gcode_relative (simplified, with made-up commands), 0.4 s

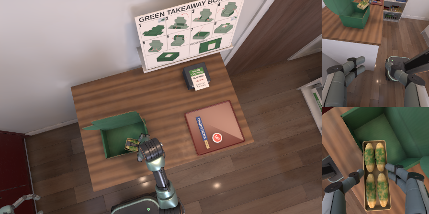R 577 -258 114, 14 22 -97, 87 -50 1, 50, tips 0 -34 146, 12 31 146, -12 36 147. L 472 241 152, 2 -73 -69, -100 -5 3, 46, tips 0 32 146, 12 -31 147, -12 -31 147. Base. Camera 523 -343 1147, 20 -6 -98, -31 -95 0

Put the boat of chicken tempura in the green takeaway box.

T1 G91 G1 X48.7 Y51.8 Z-2.4 A-0.6 B1.3 C2.6 S35.6
T2 G91 G1 X0.1 Y0.7 Z-0.2 A0.0 B0.0 C0.0 S45.4
